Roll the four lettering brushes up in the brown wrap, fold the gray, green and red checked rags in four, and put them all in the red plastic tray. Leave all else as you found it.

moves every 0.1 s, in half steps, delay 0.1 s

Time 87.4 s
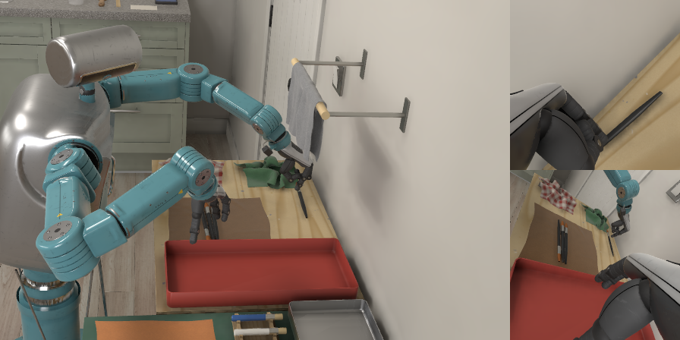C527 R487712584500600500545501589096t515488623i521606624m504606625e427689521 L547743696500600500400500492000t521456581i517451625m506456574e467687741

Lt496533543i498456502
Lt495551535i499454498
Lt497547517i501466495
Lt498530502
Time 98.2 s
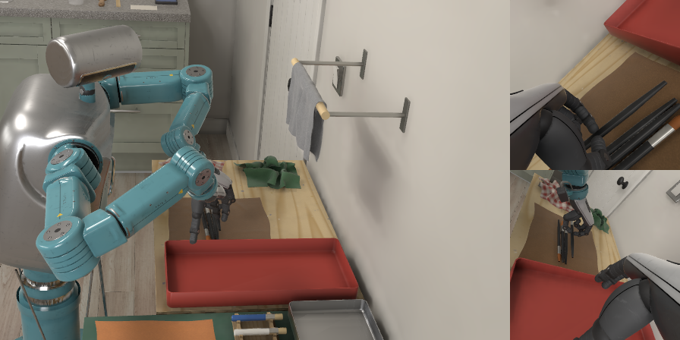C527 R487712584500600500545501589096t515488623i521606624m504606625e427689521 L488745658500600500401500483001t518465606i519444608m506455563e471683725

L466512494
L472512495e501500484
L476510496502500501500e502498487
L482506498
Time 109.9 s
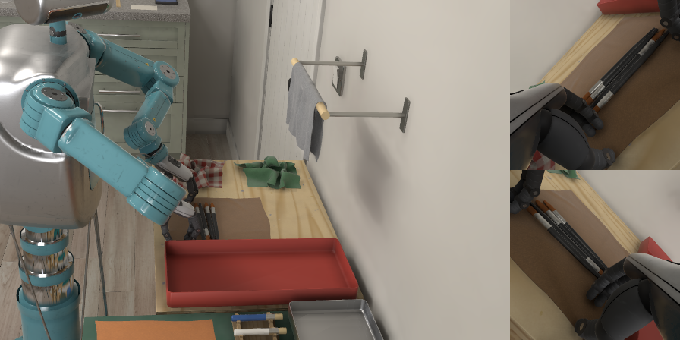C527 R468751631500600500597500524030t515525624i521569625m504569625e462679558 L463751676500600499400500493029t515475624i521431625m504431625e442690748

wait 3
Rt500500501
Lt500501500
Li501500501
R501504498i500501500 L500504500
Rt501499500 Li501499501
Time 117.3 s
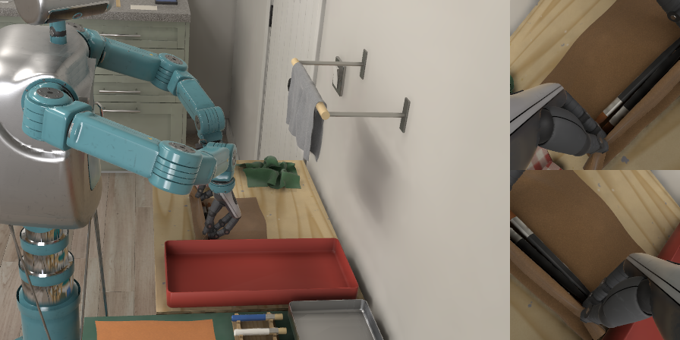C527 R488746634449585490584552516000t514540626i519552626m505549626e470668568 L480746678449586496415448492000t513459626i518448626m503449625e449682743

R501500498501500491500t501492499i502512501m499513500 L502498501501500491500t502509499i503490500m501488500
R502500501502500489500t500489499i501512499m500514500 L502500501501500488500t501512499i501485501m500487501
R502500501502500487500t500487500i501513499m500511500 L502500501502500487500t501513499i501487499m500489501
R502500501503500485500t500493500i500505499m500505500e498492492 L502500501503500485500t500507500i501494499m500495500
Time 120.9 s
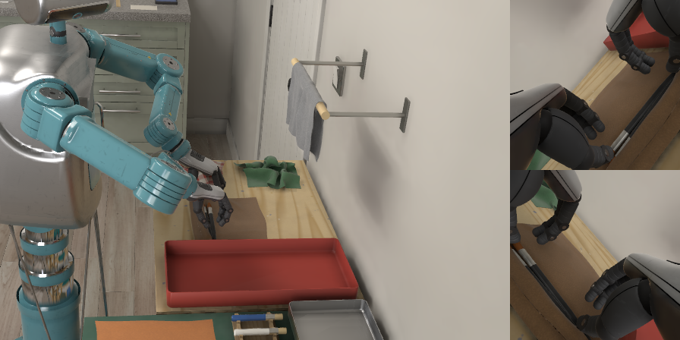C527 R488743641517598508590481540020t515529624i521564625m504565626e465673559 L483743672518598498402519512020t515471624i521436625m504436625e444685748

R486510507502492497500 L488510489498510496500
R491512503501494498500 L493514496499506497500e498502499
R497512501 L497512498
R500508500 L498508499
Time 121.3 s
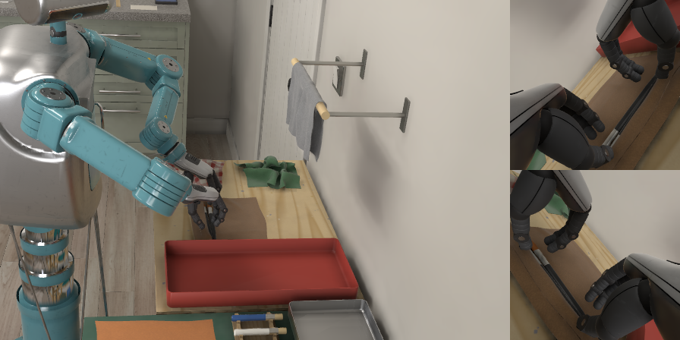C527 R486745642518598509588479544020t515529624i521564625m504565626e464675559 L482745671521598497404521517020t515471624i521436625m504436625e444685748

hold
hold
R500500500
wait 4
R500502500 L500502500
hold
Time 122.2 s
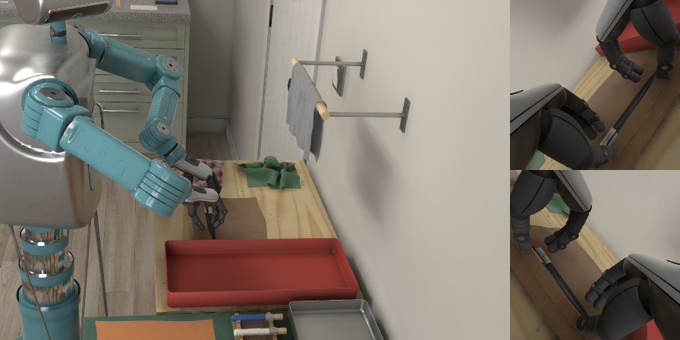C527 R486746642518598509588480544020t515529624i521564625m504565626e464675559 L482746671520598497404521517020t515471624i521436625m504436625e444686748

L500500500
hold
L501500498
R500502500
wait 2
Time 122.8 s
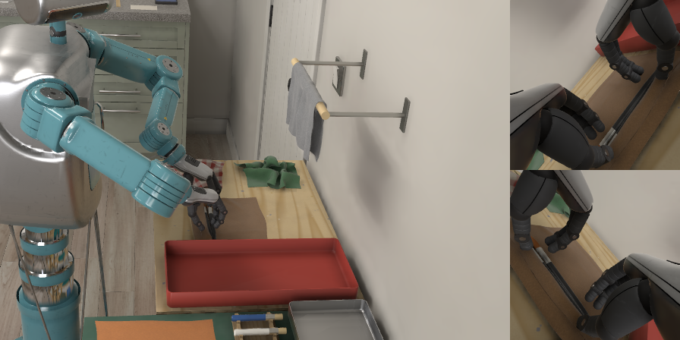C527 R486746642518598509588480544020t515529624i521564625m504565626e464676559 L482746670520598497404521517020t515471624i521436625m504436625e444686748

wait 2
R500502500 L500502500
L500504500
R500504500 L500504500
R500506500 L500504500
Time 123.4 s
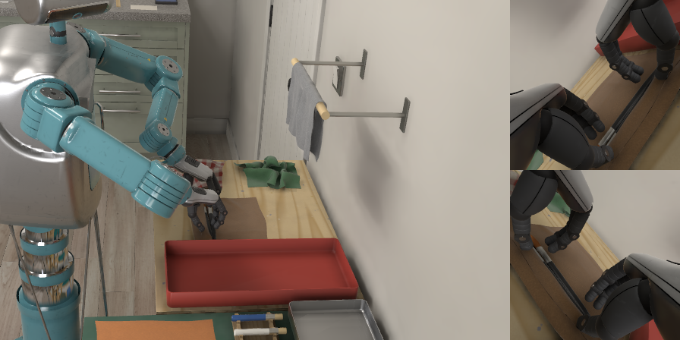C527 R486747642518598509588480544020t515529624i521564625m504565626e464676559 L482747670520598497404521517020t515471624i521436625m504436625e444686748

R500506500 L500506500
R500504500 L500506500
R500504500 L500506500
R500506500
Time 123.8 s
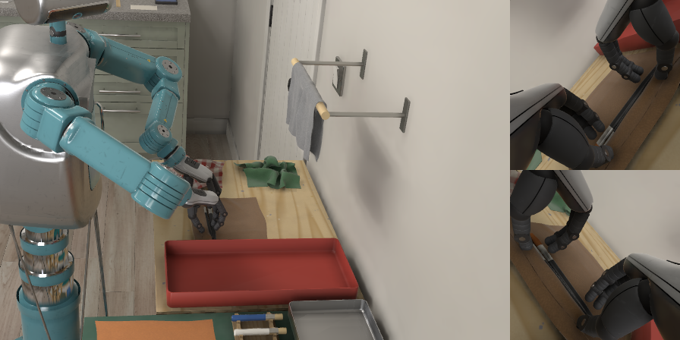C527 R486748642518598509588480544020t515530624i521564625m504565626e464677560 L482748670520598497404521517020t515471624i521436625m504436625e444687747

L499504502
R500504500
Rt501498501 L502504501
R500500500 L502500501
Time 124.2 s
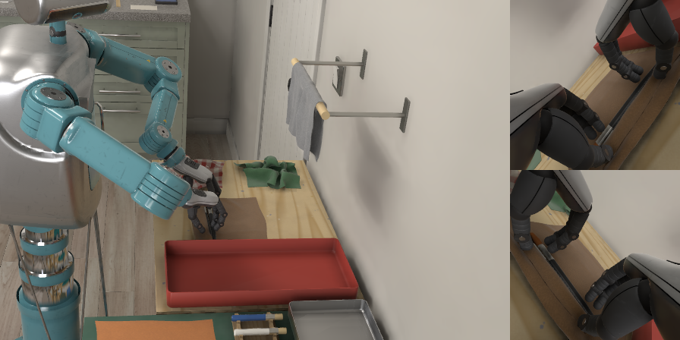C527 R486748642518598509588480544019t515531624i521564625m504565626e464677560 L482748671520598497404521517019t515470624i521436625m504436625e444687748

Rt501497501 L500500500
hold
Rt501497500
Lt500501501
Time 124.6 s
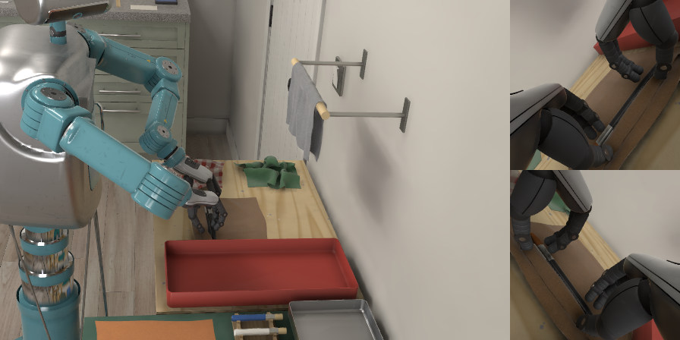C527 R486748642518598509588480544020t515530625i521564625m504565626e464677560 L482748671520598497404521517019t515470624i521436625m504436625e444687748

Rt500498500
Lt500501501
Rt499500500
R502502501t499501500
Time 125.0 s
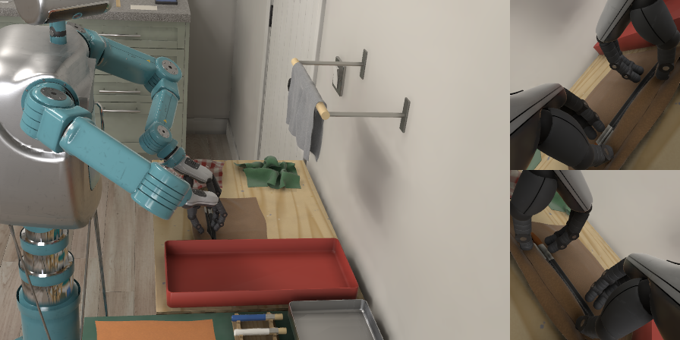C527 R486748642518598509588480544022t516528624i521564625m504565626e464677560 L482748671520598497404521517020t515470625i521436625m504436625e444687748

L503502499
R504502501t500501500 L504502501t500501500
R507502500 L506502502
R509502501 L509500501t500502499
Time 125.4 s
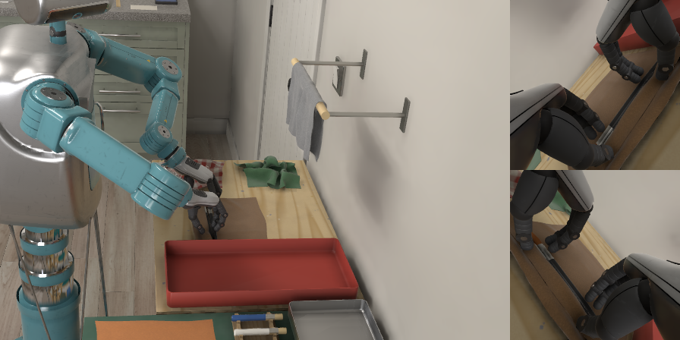C527 R487749642518598509588480544021t515529624i521564625m504565626e464677560 L482748671520598497404520517020t515471625i521436625m504436625e444687748

R511502502 L511500502t500501499
R512502503 L512500501
R512500501 L513500502
R512502501 L512500501
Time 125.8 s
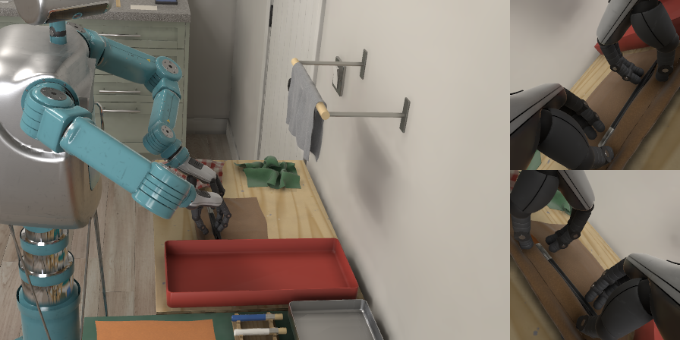C527 R489749643518598509588480544021t515529624i521564625m504565626e464677560 L485748671520598497404521517021t515472624i521436625m504436625e444687747

R512502501 L511500502
R511502502 L511500502t500499500
R512502503 L512500503
R513502502 L511500502
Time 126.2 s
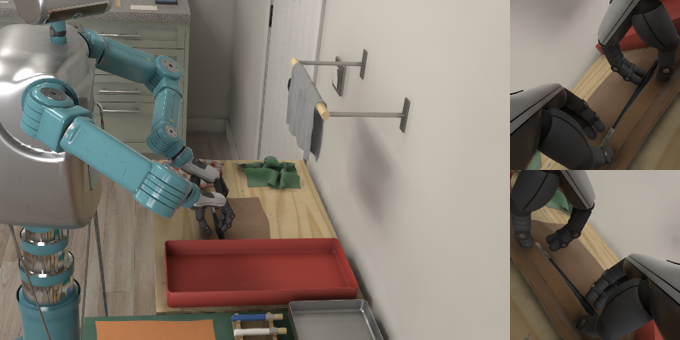C527 R492749643518598509588480544021t515529624i521564625m504565626e465677561 L487748671520598497404521517021t515471624i521436625m504436625e444686748

R511502502t500501500 L509500501
R507502500 L509500501
R504500501 L507500500t500499501
R504500501
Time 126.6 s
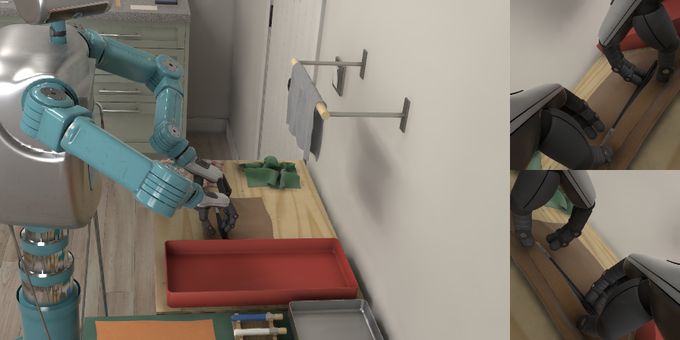C527 R493749643518598509588480544020t515530624i521564625m504565626e465676561 L489748672520598497404521517020t515471624i521436625m504436625e444686748

hold
hold
L502502501
hold
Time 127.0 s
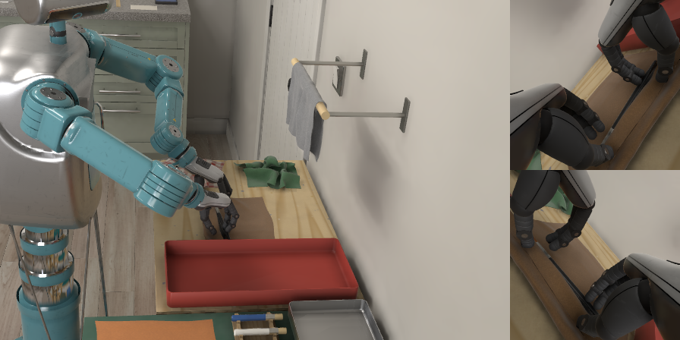C527 R494749643518598509588480544020t515530624i521564625m504565626e465676561 L489748672520598497404521517019t515470625i521436625m504436625e444686748

L500502500t500500499
Rt499499500
hold
Lt500501500
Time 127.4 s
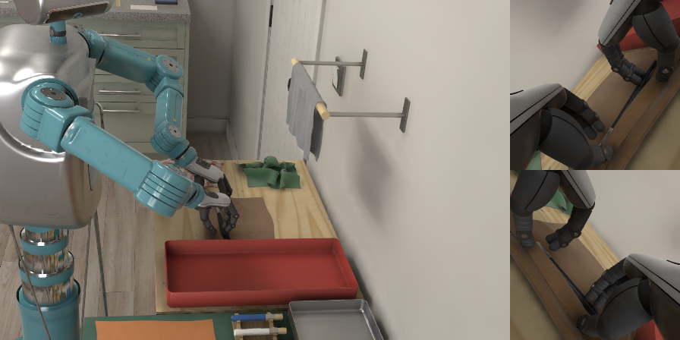C527 R494749643518598509588480544020t515529624i521564625m504565626e465676561 L489748672520598497404521517019t515470624i521436625m504436625e444686748

hold
hold
hold
hold
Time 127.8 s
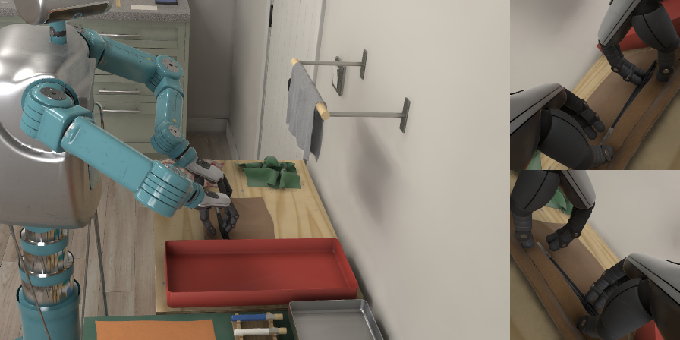C527 R494749643518598509588480544021t515529624i521564625m504565626e465676561 L489748672520598497404521517020t515471624i521436625m504436625e444686747

R500492500t501500500 L500492500
R500482500 L500484500
R500474500 L502480501
R500474500 L500480500
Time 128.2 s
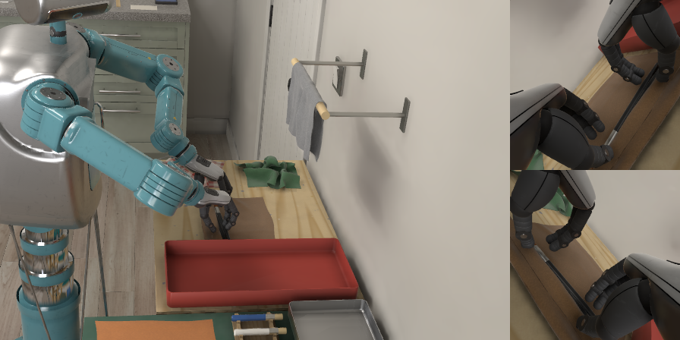C527 R494746643518598509588480544021t515529624i521564625m504565626e465675560 L489745672520598497404521517020t515471624i521436625m504436625e445685748

R500484500 L500486500
hold
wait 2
Rt500495500i500506500m500505500 Lt500506500i500494500m500494500
R500500500499500502500t500489500i500511500m500511500 L500500500499500502500t500511500i500488500m500489500
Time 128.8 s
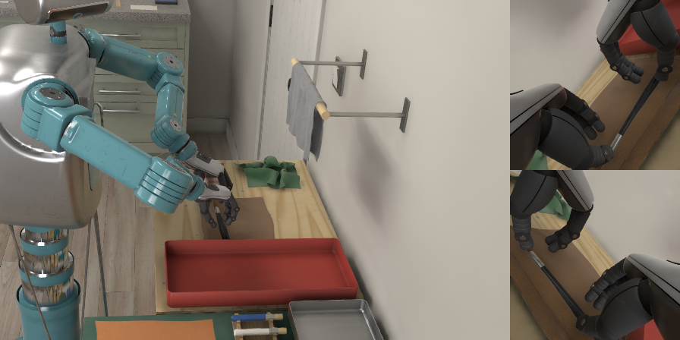C527 R494744643518598509588480544021t515529624i521564625m504565626e465674560 L489743672520598497404521517020t515471624i521436625m504436625e445684748

R501498498498502503500t500484500i500516500m500516500 L497500501499498504500t500516500i500484500m500484500
R501498498498502503500t500482500i500518500m500518500 Lt500518500i500482500m500482500
R498498499498502503500t500481500i500518500m500518500 L498500499501498506500t500516500i500485500m500485500
R498500499497502505500t500485500i500514500m500514500 L498500499501498506500
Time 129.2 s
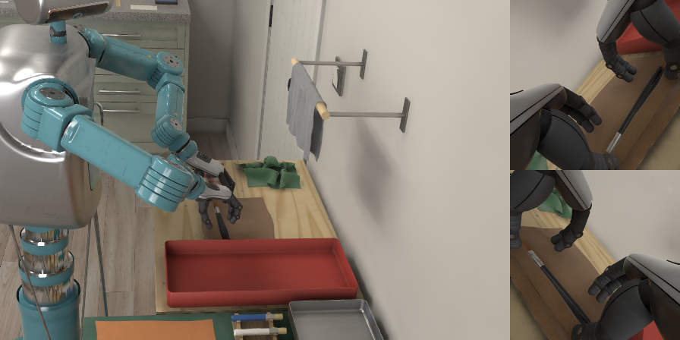C527 R494744643516598508588482543056t515512625i521583626m504583626e466673560 L489744672518598497403518516056t515488624i521417625m504417626e445683748

R499500497498502506500 L497500501500498507500i500496500
R499500497497502508500 L496500502500498507500
R498498496497502508500 L497498501502498508500
R499498497496502507500i500501500 L497498501502498508500
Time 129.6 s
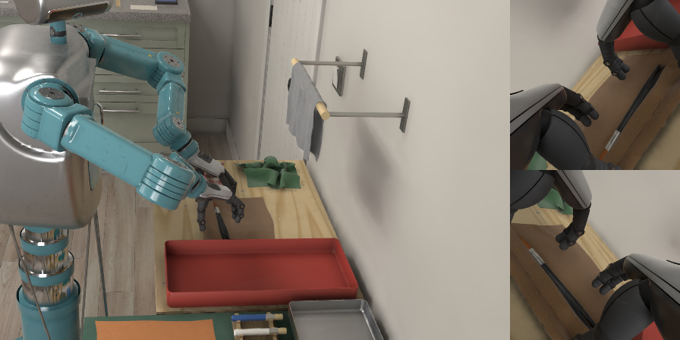C527 R493744642511599506590487542079t515500625i521594626m504594626e466671561 L488744672513599498402513514070t515496624i521411625m504411625e446683748

R499498497497504505500 L497500501500498507500
R498498499498504506500e506488506 L497500501501498506500
R498500499497502508500 L497498501503498507500
R499500497496502507500 L499498502502496508500
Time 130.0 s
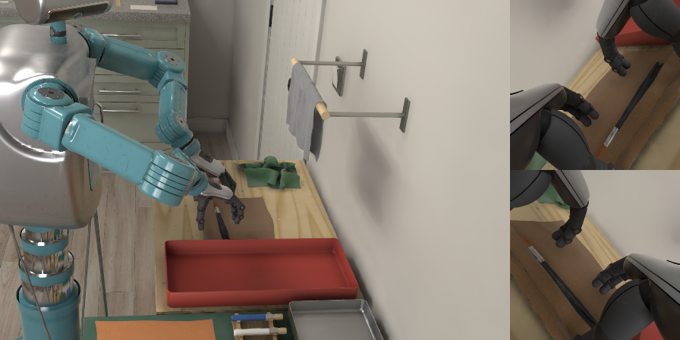C527 R493743642507600503591492540080t515500625i521594626m504594626e467669562 L487743672508600499401508513070t515496624i521411625m504411625e446682747

R498500496497502505500 L499500502500496507500e507490497
R498498499498502506500 L497500501500498507500
R498498499498502506500 L497500501
R498500499498502503500 L499500502501498503500
